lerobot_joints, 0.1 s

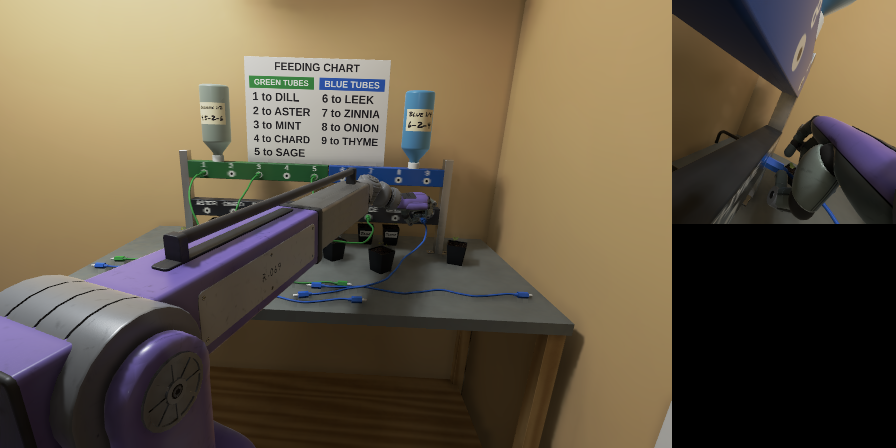R joints -3 91 280 -64 -54 91, 966 -94 121, 51 -28 -81, 37 -78 50, 5, tips 16 29 105, 18 64 104, 7 32 76, -8 28 71, -17 29 62. Torso joints 570. Base. Camera -89 -281 402, 87 40 -28, 42 -91 3
{"j1.pos": -2.9, "j2.pos": 91.1, "j3.pos": 279.9, "j4.pos": -63.6, "j5.pos": -53.7, "j6.pos": 91.4, "grip.pos": 5, "thumb_x.pos": 16.3, "thumb_y.pos": 28.5, "thumb_z.pos": 105.1, "index_x.pos": 18.0, "index_y.pos": 64.3, "index_z.pos": 104.4, "middle_x.pos": 6.9, "middle_y.pos": 31.8, "middle_z.pos": 75.8, "ring_x.pos": -7.6, "ring_y.pos": 28.2, "ring_z.pos": 70.7, "little_x.pos": -16.9, "little_y.pos": 28.7, "little_z.pos": 62.4, "t1.pos": 570.2, "forward.pos": 0.0, "left.pos": 0.0, "turn_left.pos": 0.0}

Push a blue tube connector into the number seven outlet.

{"j1.pos": -2.9, "j2.pos": 91.2, "j3.pos": 279.4, "j4.pos": -63.5, "j5.pos": -53.8, "j6.pos": 91.3, "grip.pos": 8, "thumb_x.pos": 17.3, "thumb_y.pos": 27.6, "thumb_z.pos": 104.1, "index_x.pos": 17.1, "index_y.pos": 67.1, "index_z.pos": 104.7, "middle_x.pos": 6.9, "middle_y.pos": 33.9, "middle_z.pos": 81.6, "ring_x.pos": -8.5, "ring_y.pos": 29.9, "ring_z.pos": 75.8, "little_x.pos": -17.6, "little_y.pos": 30.8, "little_z.pos": 67.1, "t1.pos": 570.2, "forward.pos": 0.1, "left.pos": 0.0, "turn_left.pos": 0.0}
